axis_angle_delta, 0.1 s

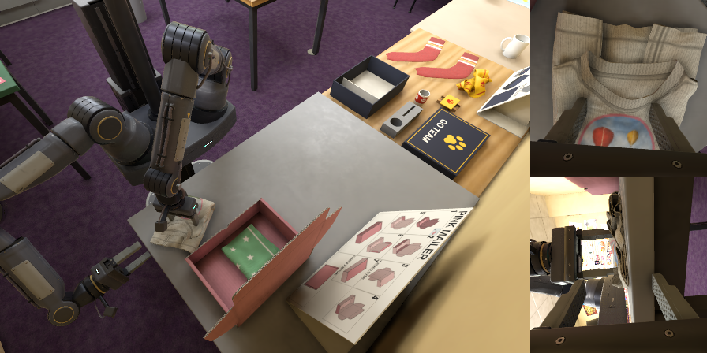R 353 -324 14, -1 100 0, 0 0 -100, 75. L 355 -174 23, 0 0 -100, -82 -57 -1, 70. Base. Camera 789 -251 832, -39 39 -83, 68 73 2

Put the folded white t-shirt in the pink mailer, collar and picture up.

right position: 0.1 0.0 -0.1
left position: 0.0 0.0 -0.1; rotation: -0.03 0.01 1.00 15.9
